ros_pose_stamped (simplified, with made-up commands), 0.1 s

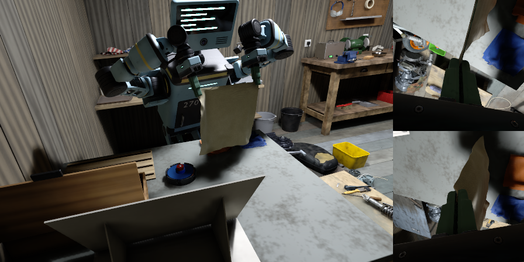R 507 -193 327, 33 14 -93, -94 -5 -34, 2. L 512 76 324, 33 -5 -94, -94 3 -34, 2. Base. Camera 1261 -553 558, -83 38 -42, 44 89 -7
right_pose: {position: {x: 0.5069, y: -0.1927, z: 0.3269}, orientation: {x: -0.722, y: 0.667, z: -0.075, w: 0.170}}
right_gripper: {position: 0.0019}
left_pose: {position: {x: 0.5121, y: 0.0758, z: 0.3243}, orientation: {x: -0.682, y: 0.711, z: -0.137, w: 0.104}}
left_gripper: {position: 0.0018}
base: {forward: 0.0000, left: 0.0000, turn_left: 0.000}

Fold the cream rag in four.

right_pose: {position: {x: 0.5069, y: -0.1906, z: 0.3266}, orientation: {x: -0.722, y: 0.667, z: -0.076, w: 0.170}}
right_gripper: {position: 0.0000}
left_pose: {position: {x: 0.5121, y: 0.0764, z: 0.3243}, orientation: {x: -0.683, y: 0.710, z: -0.136, w: 0.104}}
left_gripper: {position: 0.0000}
